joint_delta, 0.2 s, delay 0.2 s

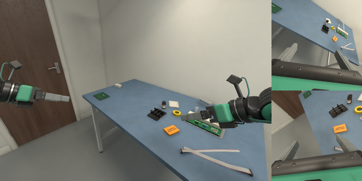R joints 107 49 -88 122 -84 44 33, 533 -42 253, 36 72 -59, 76 -59 -25, 110. L joints -7 64 65 130 -80 90 24, 390 464 295, 79 -35 -51, -23 -93 30, 110. Torso joints 543. Base. Camera 139 35 508, 85 34 -41, 37 -93 0

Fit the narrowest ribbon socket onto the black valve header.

R469506511484542494403460 L500501499500500500500500 B500500500
